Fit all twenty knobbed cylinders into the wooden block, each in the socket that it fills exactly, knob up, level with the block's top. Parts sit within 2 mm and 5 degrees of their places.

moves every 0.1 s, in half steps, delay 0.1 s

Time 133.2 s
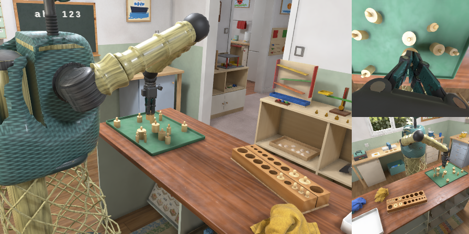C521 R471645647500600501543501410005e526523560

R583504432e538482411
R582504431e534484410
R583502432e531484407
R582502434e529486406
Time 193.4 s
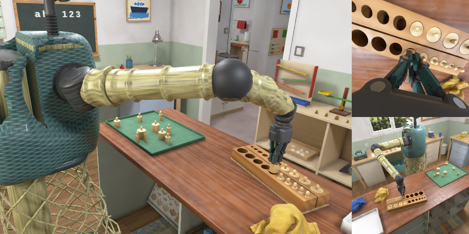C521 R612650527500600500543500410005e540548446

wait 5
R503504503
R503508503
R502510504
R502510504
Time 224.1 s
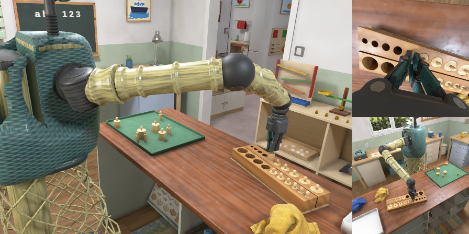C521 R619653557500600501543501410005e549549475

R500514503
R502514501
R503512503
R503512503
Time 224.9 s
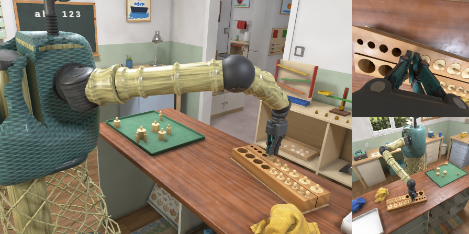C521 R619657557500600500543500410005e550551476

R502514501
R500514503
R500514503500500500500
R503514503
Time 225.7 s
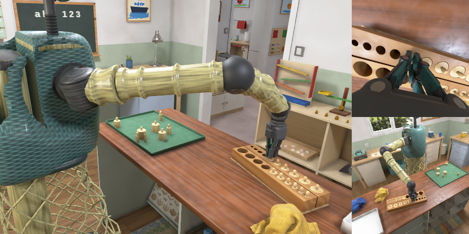C521 R619661557500600500543500410005e550552477

hold
hold
hold
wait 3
R502516501500500500518
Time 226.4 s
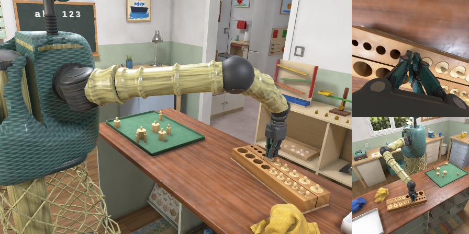C521 R619661557500600500543500410005e550552477

R502512501
R503506503
hold
hold
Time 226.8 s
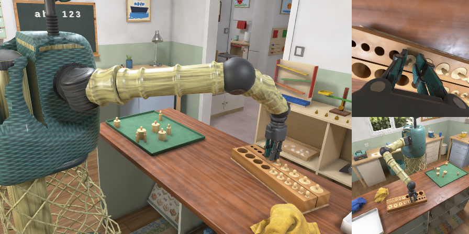C521 R619662557500600501543500410024e550552477

hold
hold
hold
hold
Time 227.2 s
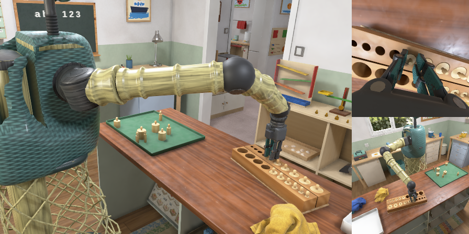C521 R619662557500600501543501410024e550552477

hold
R502486501
R502468501
R499448504
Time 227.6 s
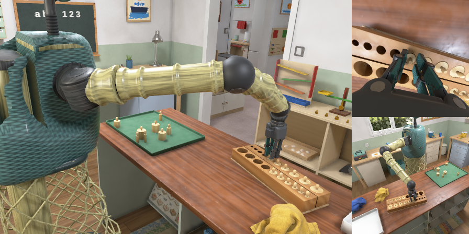C521 R619658557500600501543501410024e550550476

R491440508e486462467
R473454519e486468467
R454478529e488472474
R432494541e489470479
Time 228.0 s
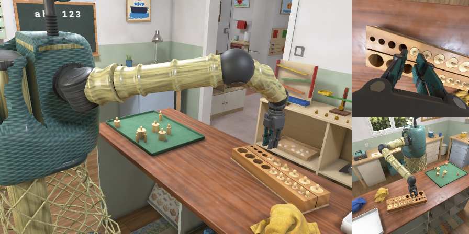C521 R614648560500600501543501410024e548545474

R416498551e489468485
R406502553e491470492
R404502555e493472496
R406504553e493472502
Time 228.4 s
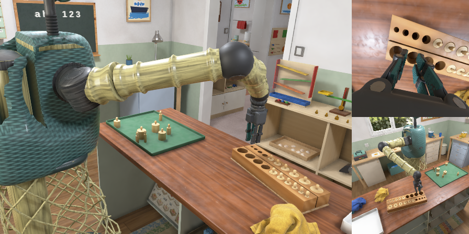C521 R595647570501600501543500410024e547540475

R404504555e494472510
R406502556e494472513
R406502556e496474520
R404504555e495472524
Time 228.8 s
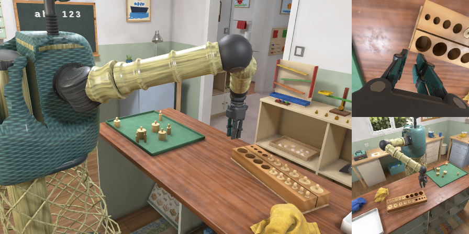C521 R571647584501600501543500410024e547534482

R406504553e495474530
R407504554499500502500e494472537
R407502554e493472542
R404502555e493474544
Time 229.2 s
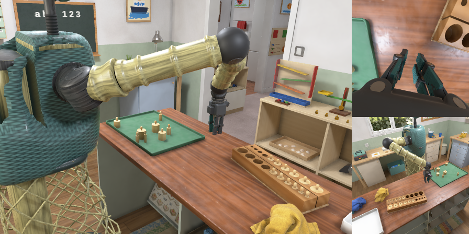C521 R549647595500600500543500410024e546530494

R404502555e492474549
R407504554e489474555
R407504554e487476560
R406504553e484476563
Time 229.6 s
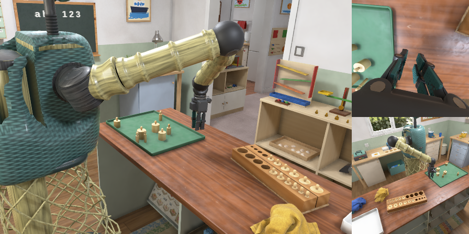C521 R528647607500600500543500410024e545526509

R406504553e482476566
R406504556e481478571
R406504556e477478572
R407502554e472478574
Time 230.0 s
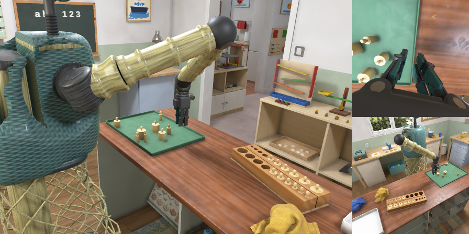C521 R507647619500600500543500410024e540523527

R406502553e470480577
R404502555e466482579
R406504553500500500500e461484581
R407504554e459486581
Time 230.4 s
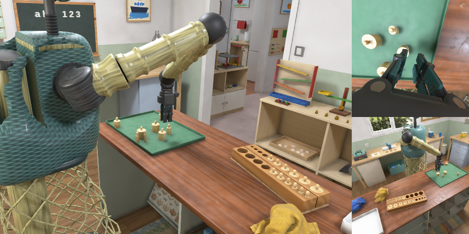C521 R485647631500600500543500410024e533522546

R407504554e454486580
R404504555e452488580
R407502554e448490577
R406502556e444490576
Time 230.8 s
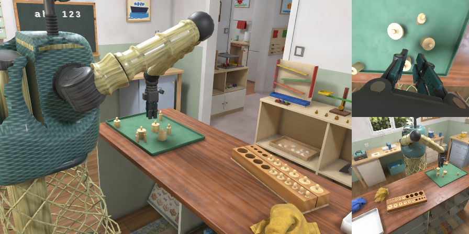C521 R466647641500600500543500410024e526522560

R404504555e440494578
R407502554e438494574
R406504553e435496571
R407504554e432498568
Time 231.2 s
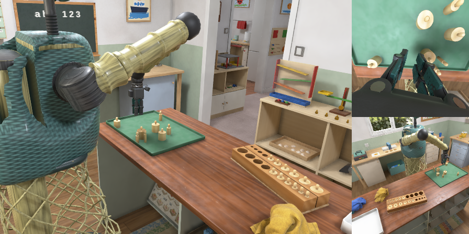C521 R445647653500600500543500410024e514523578

R407502554e429500566
R409502553e429502563
R414504550e432502557
R429510542e439504548
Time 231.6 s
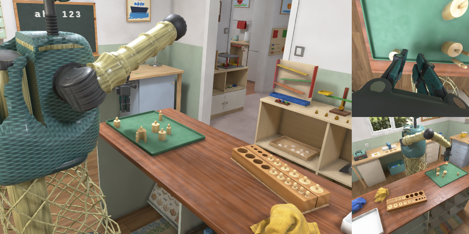C521 R422647666500600499543500410024e496527596

R445520532e449506537
R466536521e464512529
R485548511e475516523
R496544505e484512515
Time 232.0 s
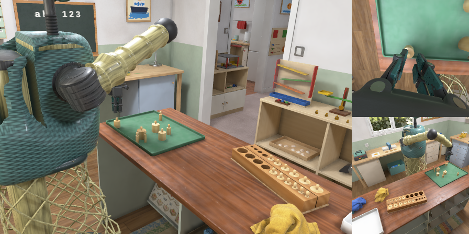C521 R413654670500600500543500410024e489532603

R502532501e486504509
R502518501e488494505
Re492490501
hold
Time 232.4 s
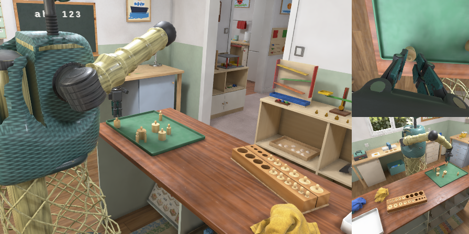C521 R413658670500600500543500410024e488534604

hold
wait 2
R500510503
R500518506
R500528506
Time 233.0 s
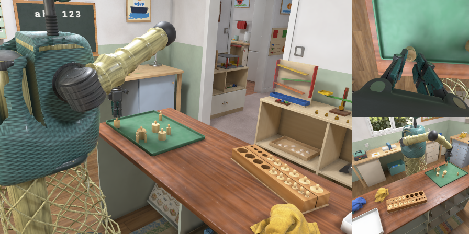C521 R413658670500600500543500410024e488535604

R500534503e492510509
R502530501e500516506
R503520503e503514503
R503512503e499502502
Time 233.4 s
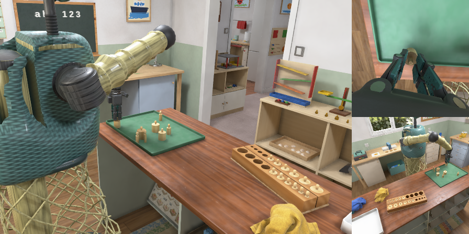C521 R413665671500600500543500410024e488541606

Re497494500
hold
hold
R502502501500500500476
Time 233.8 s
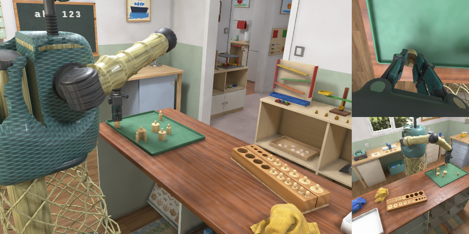C521 R413666671500600500543500410024e489542606

hold
hold
hold
R502500501
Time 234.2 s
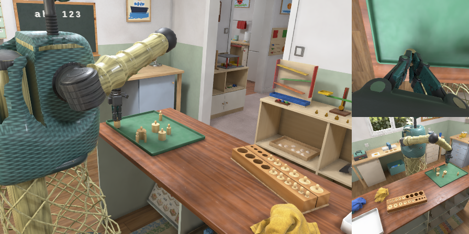C521 R413665671500600500543500410005e489541606

R503488500
R506470500
R519448490e514452475
R535434478e530442460
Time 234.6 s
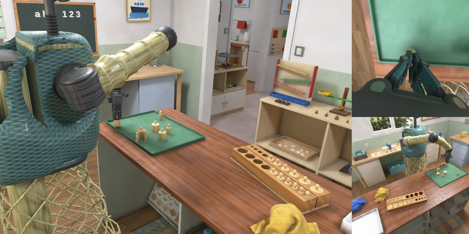C521 R413662671500600500543500410005e489539605

R556436464e546440444
R573446453e555442434
R583462445e558448428
R588474442e557456425
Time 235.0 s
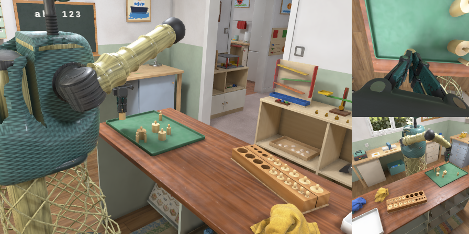C521 R427647661500600501543501410005e504526589

R591484441e556464424
R591490441e556470421
R592494440e555474418
R591498439e552476416
